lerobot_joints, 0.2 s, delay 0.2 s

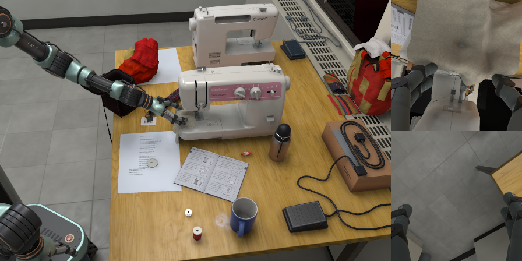R joints 56 0 58 0 -114 -90, 655 -239 1123, 0 0 -100, 0 100 0, 126, tips 0 -75 146, 12 74 147, -12 74 147. L joints -1 33 79 -13 -32 -26, 568 573 943, 72 47 -51, -59 80 -12, 83, tips 0 60 145, 12 -36 150, -12 -43 147. Torso joints 863. Camera 1112 -395 1984, -31 63 -72, 89 46 2
{"right_j1.pos": 56.2, "right_j2.pos": 0.0, "right_j3.pos": 57.7, "right_j4.pos": -0.1, "right_j5.pos": -113.8, "right_j6.pos": -90.0, "right_grip.pos": 100, "right_thumb_x.pos": 0.0, "right_thumb_y.pos": -74.9, "right_thumb_z.pos": 145.6, "right_index_x.pos": 11.5, "right_index_y.pos": 73.6, "right_index_z.pos": 146.7, "right_middle_x.pos": -11.5, "right_middle_y.pos": 73.6, "right_middle_z.pos": 146.7, "left_j1.pos": -1.0, "left_j2.pos": 33.5, "left_j3.pos": 78.7, "left_j4.pos": -12.5, "left_j5.pos": -31.7, "left_j6.pos": -26.0, "left_grip.pos": 66, "left_thumb_x.pos": 0.0, "left_thumb_y.pos": 60.4, "left_thumb_z.pos": 145.5, "left_index_x.pos": 11.5, "left_index_y.pos": -36.3, "left_index_z.pos": 150.2, "left_middle_x.pos": -11.5, "left_middle_y.pos": -42.5, "left_middle_z.pos": 146.9, "t1.pos": 862.9}

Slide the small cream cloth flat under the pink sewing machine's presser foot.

{"right_j1.pos": 56.3, "right_j2.pos": -0.2, "right_j3.pos": 57.4, "right_j4.pos": -0.2, "right_j5.pos": -113.8, "right_j6.pos": -89.9, "right_grip.pos": 100, "right_thumb_x.pos": 0.0, "right_thumb_y.pos": -74.9, "right_thumb_z.pos": 145.6, "right_index_x.pos": 11.5, "right_index_y.pos": 73.6, "right_index_z.pos": 146.8, "right_middle_x.pos": -11.5, "right_middle_y.pos": 73.6, "right_middle_z.pos": 146.8, "left_j1.pos": -0.9, "left_j2.pos": 33.3, "left_j3.pos": 77.7, "left_j4.pos": -12.4, "left_j5.pos": -31.5, "left_j6.pos": -26.0, "left_grip.pos": 73, "left_thumb_x.pos": 0.0, "left_thumb_y.pos": 66.4, "left_thumb_z.pos": 145.5, "left_index_x.pos": 11.5, "left_index_y.pos": -45.0, "left_index_z.pos": 147.1, "left_middle_x.pos": -11.5, "left_middle_y.pos": -42.9, "left_middle_z.pos": 146.4, "t1.pos": 862.5}
